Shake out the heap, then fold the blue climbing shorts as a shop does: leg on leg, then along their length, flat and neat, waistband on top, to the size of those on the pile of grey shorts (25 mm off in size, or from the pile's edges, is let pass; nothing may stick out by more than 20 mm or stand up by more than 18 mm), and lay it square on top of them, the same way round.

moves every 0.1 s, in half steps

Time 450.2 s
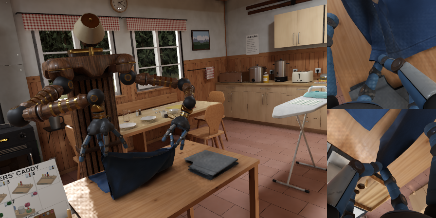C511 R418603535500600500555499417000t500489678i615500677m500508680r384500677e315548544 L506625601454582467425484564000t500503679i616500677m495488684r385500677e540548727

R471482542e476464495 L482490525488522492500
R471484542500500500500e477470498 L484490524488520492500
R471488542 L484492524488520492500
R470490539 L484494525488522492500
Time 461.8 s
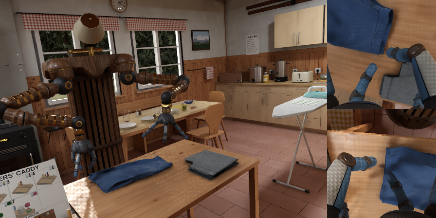C511 R368646593500600500600500500035t500472679i646500657m500527679r354500658e279540554 L495627630486598488494511599035t500527679i646500658m500472679r354500658e540542737

R494500493500472500500 L508484469508470497500e509490449
R494502493500472500500 L506484468510470498500e510484443
R494502493500472500500 L505484467511468496500e507490439
R494502493501472498500 L506486463509468495500e504494440
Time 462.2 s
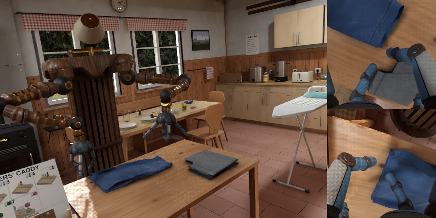C511 R367647591500600500598500522035t500472679i646500657m500527679r354500658e281534552 L496623623491599493470504595035t500527679i646500658m500472679r354500658e542540725

R494502493500474500500 L508488464508472497500
R496502498500484500500 L503490479505482498500
R497500501500494500500
L499498502
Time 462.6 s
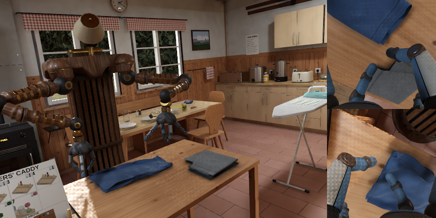C511 R367647590500600500595500532035t500472679i646500657m500527679r354500658e282530551 L497622619493600495460501591035t500527679i646500658m500472679r354500658e542539718

hold
hold
hold
L501500503
L501500503
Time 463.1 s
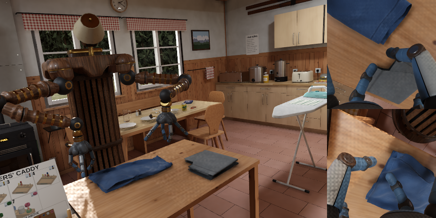C511 R367647590500600500595500532035t500472679i646500657m500527679r354500658e282530551 L498622619493600495460502592035t500527679i646500658m500472679r354500658e542539718

hold
R499498502
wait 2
L483500479501492498500t500505500m500495500
L469500454503484499500t500508500m500493500
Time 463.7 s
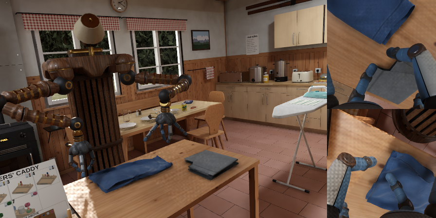C511 R367647590500600500595500532035t500472679i646500657m500527679r354500658e282530551 L495622616493600495456501590039t500529679i646500658m500471679r354500658e542540716

L462500444503480499500t500507500
L459502445502480496500e490506422
L460502448502482496500e488506423
L461502451501482498500e484508426
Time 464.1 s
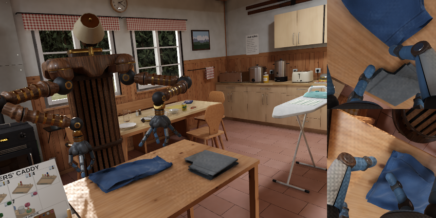C511 R367647590500600500595500532035t500472679i646500657m500527679r354500658e282530551 L487623603496600497443500582049t500535679i646500658m500466679r354500658e540541699

L459502452501480498500e481510427
L459502452501480498500e479510428
L459504452501482498500e476510429
L458506453501482498500e474510433
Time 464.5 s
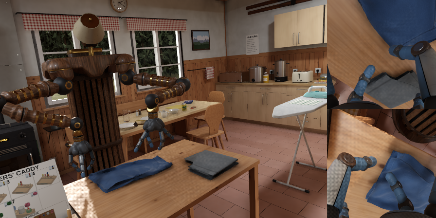C511 R367647590500600500595500532035t500472679i646500657m500527679r354500658e282530551 L478624592498600498431500573049t500535679i646500658m500466679r354500658e536543683

L457506455501480498500
L456504457501480498500
L455504459502482496500
L453506460502482496500e467506438
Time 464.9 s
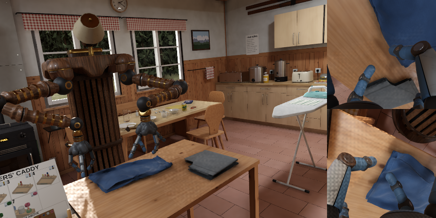C511 R366647590500600500595500532035t500472679i646500657m500527679r354500658e282530551 L468626582500600500421500561049t500535679i646500658m500466679r354500658e529546669

L451506459500480500500e466508442
L451506459498478499500e464512445
L450508461498478499500e462516449
L448510460497478501500e460516450
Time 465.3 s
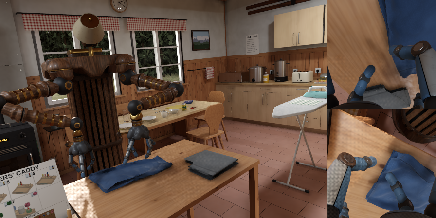C511 R366647590500600500595500532035t500472679i646500657m500527679r354500658e282530551 L457628572500600501412500547049t500535679i646500658m500466679r354500658e521548656

L446512459499478502500e458514449
L446514459500478500500
L445514461498478499500
L447514462497478501500
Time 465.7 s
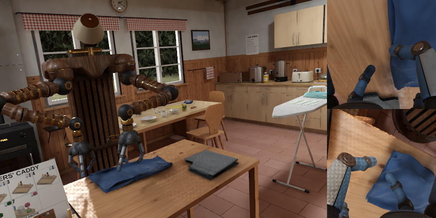C511 R366647590500600500595500532035t500472679i646500657m500527679r354500658e282530551 L445631562500600501405500531049t500535679i646500658m500466679r354500658e511551645

L447514462497478501500e452512457
L449514463498478499500e450506456
L450514465498480499500e450510461
L453516469497480501500e454514467
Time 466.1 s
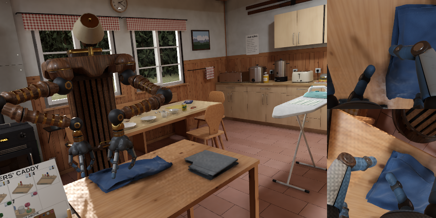C511 R366647590500600500595500532035t500472679i646500657m500527679r354500658e282530551 L434635554500600501401500514049t500535679i646500658m500466679r354500658e500553636

L456514472497478501500
L457514473498478499500
L460512477498480499500
L462512478498484499500
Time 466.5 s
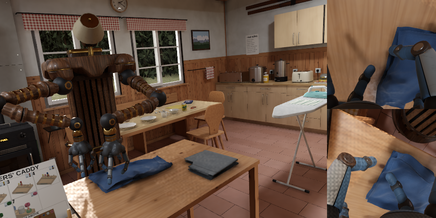C511 R366647590500600500595500532035t500472679i646500657m500527679r354500658e282530551 L424638547500600501400500498049t500535679i646500658m500466679r354500658e490556629

L463514480497486501500e458506476
L462514482497486501500e458504476
L466512484498486499500
L467514486500484500500
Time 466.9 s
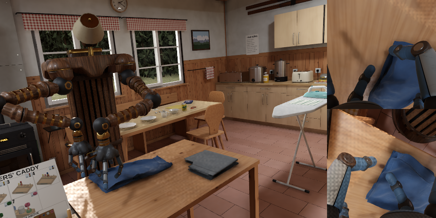C511 R366647590500600500595500532035t500472679i646500657m500527679r354500658e282530551 L416642543500600501401501487049t500535679i646500658m500466679r354500658e481557625

L466514488499484502500
L468514489497486501500
L471514491498486499500
L473512492498486499500
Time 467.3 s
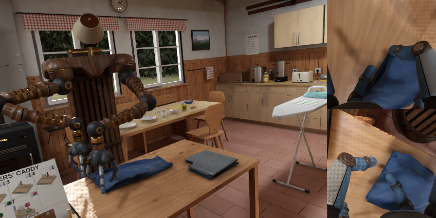C511 R366647590500600500595500532035t500472679i646500657m500527679r354500658e282530551 L409645540500600501403500475049t500535679i646500658m500466679r354500658e473560622

L484506497
hold
L503498504499500502500
hold
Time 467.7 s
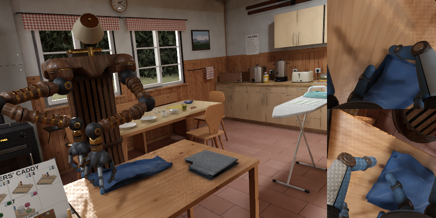C511 R366647590500600500595500532035t500472679i646500657m500527679r354500658e282530551 L408646539500600500404500473049t500535679i646500658m500466679r354500658e471561621

hold
L498498504
L498496504
L498496504
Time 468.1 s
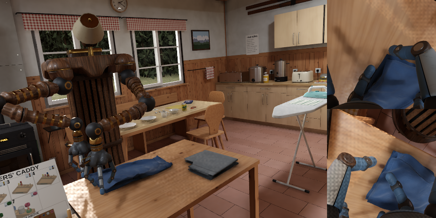C511 R366647590500600500595500532035t500472679i646500657m500527679r354500658e282530551 L408646539500600500404500473049t500535679i646500658m500466679r354500658e471561621

L500496504
Le495492496
hold
hold
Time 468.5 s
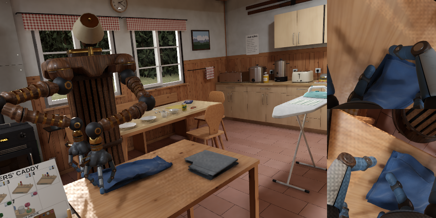C511 R366647590500600500595500532035t500472679i646500657m500527679r354500658e282530551 L408646539500600500404500473049t500535679i646500658m500466679r354500658e472559621

R506500505500512500500t500505500m500495500 L507502512500504500500
R514500509500524500500 L517502521500510500500
R515500510500528500500t500505500m500495500 L520504523500514500500
R516500508500528500500t500505500m500495500 L518504522500514500500
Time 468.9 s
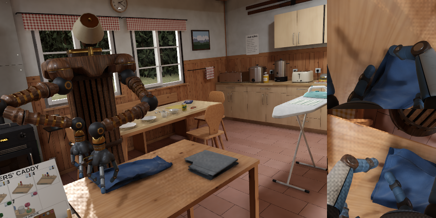C511 R369647591500600500599500515026t500478679i646500657m500523679r354500658e282535552 L411647543500600500402500481049t500535679i646500658m500466679r354500658e476560623

R514500507500526500500t500505500m500495500 L517504521500512500500
R516500508500526500500t500505500m500495500 L515506520500512500500
R516502508498528499500t500505500m500494500 L515506520500512500500
R514504507498528499500t500505500m500494500e508526502 L515506520500512500500
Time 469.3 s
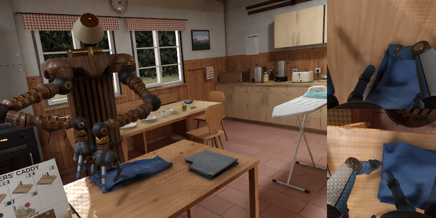C511 R372648592500600500600500494014t500484679i646500657m500517679r354500658e282543553 L414648547500600500400500490049t500535679i646500658m500466679r354500658e480562626

R514502507500528500500t500505500m500494500e508526502 L516506518500514500500e513498506
R516502508500526500500t500505500m500494499 L514508518501514498500
R515502505500526500500t500505500m500494499 L514506518500512500500
R515504505500528500500t500505500m500494500 L511508519500512500500
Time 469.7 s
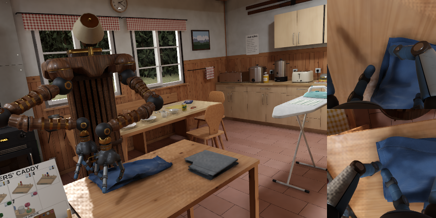C511 R376649592500600500596500473001t500490679i646500657m500510679r354500658e284549554 L417650551500600500400500500049t500535679i646500658m500466679r354500658e484562628

R514504507499528502500t500505500m500495500 L513508515500512500500
R514504507499526502500t500505497i499500501m500494496r501500501 L510510516500512500500
R517504506498526499500t500516491i494500505m500478486r505500505 L510510516500510500500
R518506504498526499500t500520488i493500506m500472481r507500506 L510510516500508500500
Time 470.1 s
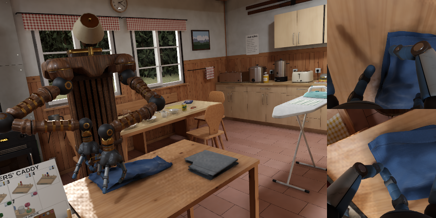C511 R379650593500600500588500453000t500494678i644500659m500508678r356500660e285557555 L419653553500600499400500509049t500535679i646500658m500466679r354500658e487563631

R520510505500526500500t500513493i492500506m500482489r508500506 L510512516500506500500
R520512505500526500500t500505497i492500506m500492495r508500506 L510512516500506500500
R520514505500528500500t500501498i492500506m500496497r508500506 L508514515500506500500
R521514503498528499500i492500505m500496497r508500505 L508514515500506500500e505504504
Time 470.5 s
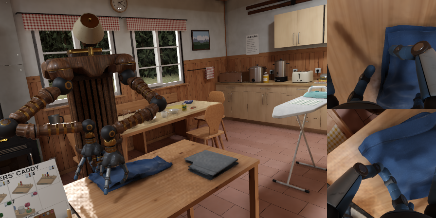C511 R384653594500600500576500436000t500493679i634500667m500508679r366500667e287565558 L421656556500600500401500514049t500535679i646500658m500466679r354500658e489565633

R518514504498526499500i492500505r507500505 L507514514500506500500e504500502
R515514505500526500500i495500503m500496498r503500502 L506512510500506500500
R510514502500526500500i499500501 L505512509500506500500
R506512501498524499500t500502499i502500499r499500499 L504512506500506500500
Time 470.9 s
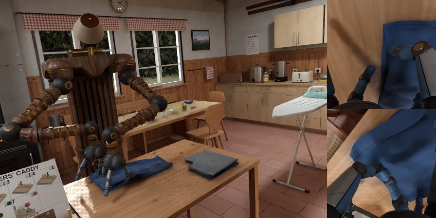C511 R386657594500600500562500421000t500492678i629500670m500508679r371500670e289573561 L422660558500600500402500519049t500535679i646500658m500466679r354500658e490566634

R503512504498516499500m500496498 L502510505
R501512503 L501508503
R501510503500502500500r499500499 L501508503
R501510503500502500500t500502498m500497498r499500499e503500499 L501508503
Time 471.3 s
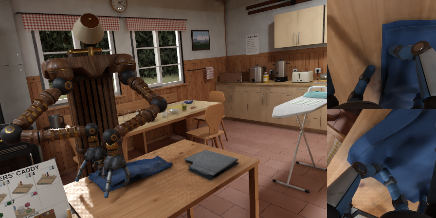C511 R387659594500600500557500418000t500492679i630500669m500508679r370500669e288576563 L423662558500600500402500519049t500535679i646500658m500466679r354500658e490567634

R501510503500502500500 L501508503
R501510503500502500500 L501508503
R501510503500502500500 L499508502
R499508502500502500500 L499506502
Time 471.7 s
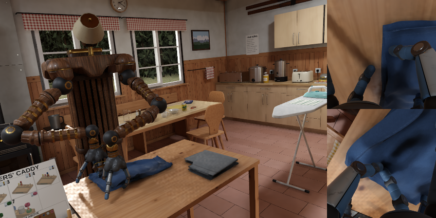C511 R387662594500600500556500417000t500492678i630500669m500508678r369500669e289577563 L423664558500600500402500519049t500534679i646500658m500466679r354500658e489568635

R499504502
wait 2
Rt500514492i502500499m500481487r499500499
Rt500525483i499500501m500465472r501500501 Lt500501501
Rt500531477i494500504m500458462r506500504
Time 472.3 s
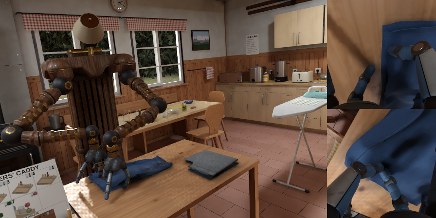C511 R387662594500600500556500417000t500494677i632500668m500507677r369500668e288577564 L423664558500600500402500519049t500534678i646500658m500466679r354500658e489568635

R503498504t500530477i492500505m500458463r507500504
Ri492500505r508500505
Rt500527480i491500505m500461467r509500505 Lt500502501
Rt500521485i491500504m500468475r509500504
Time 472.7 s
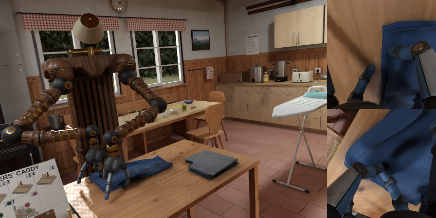C511 R387662594500600500556500417000t500495677i623500674m500507677r377500674e289577564 L423664558500600500402500519049t500534679i646500658m500466679r354500658e489568635

Rt500515489i491500504m500476482r509500504
R497500507t500509493i491500504m500485489r509500504
R491500514t500502498i491500504m500494496r509500504
R487498518t500498499i495500502m500500499 Lt500502501
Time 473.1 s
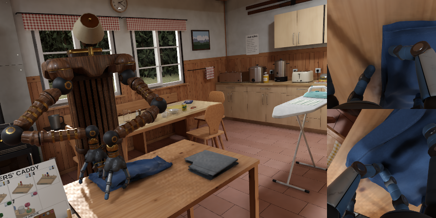C511 R386663595500600500556500417000t500493677i612500679m500507677r388500678e288577564 L423664558500600500402500519049t500534679i646500658m500466679r354500658e489568635

R486498520i506500497r494500498
R489498519t500499499i514500493m500500499r486500494
R489500519t500512493i517500491m500483489r482500491
R489500519t500495502i531500480m500505502r470500480 Lt500503500
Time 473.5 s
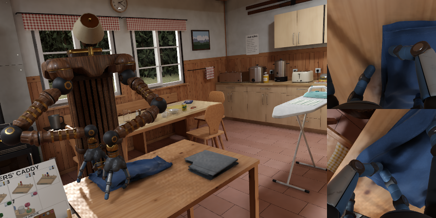C511 R383663599500600500556500417000t500492676i621500674m500507676r379500675e286578565 L423664558500600500402500519049t500534679i646500658m500466679r354500658e489568635

R489500519t500497503i525500483m500503503
R489500519t500498503m500502503
R489500519497502501500t500501501 L500500504t500502501
R491500520t500504500m500495501
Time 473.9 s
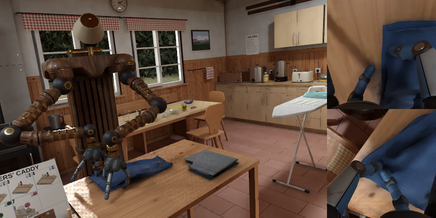C511 R381663602500600499555500417001t500490679i645500658m500510680r355500658e284578567 L423664558500600500402500519050t500535678i646500658m500466679r354500658e489568635

R490500522500500500500t500504500m500494501
R489500519t500504500m500492500
R489500519t500505501m500493497
R488502521t500508499m500486493 Lt500500501
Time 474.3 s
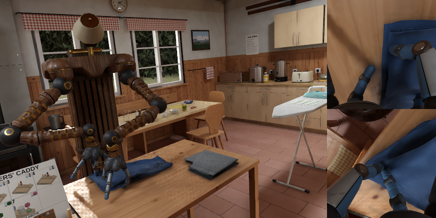C511 R379663606501600499555499417000t500494679i646500658m500513685r355500658e283579568 L422664558500600500402500520052t500537679i646500658m500466679r354500658e489568635

R488502521t500516489i495500504m500464480r504500504 Lt500499500
R487504523t500526478i492500506m500446462r507500506 Lt500498500
R484504524t500528475i492500506m499439453r508500506 Lt500496499
R485504522t500528477i492500506m499442453r508500506 Lt500496499
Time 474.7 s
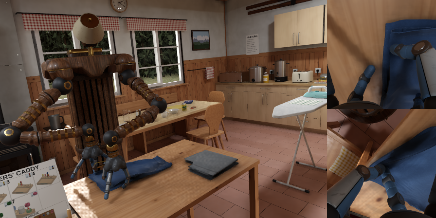C511 R376663610501600499555499417000t500499677i639500663m501509684r360500663e281580569 L422664558499600500402499520053t500538680i646500658m500466679r354500658e489568635

R488504521i492500506r508500506 Lt500495499
R488504521i492500505r508500505
R490504517i492500505r508500505 Lt500495498
R491502514i492500505r508500505
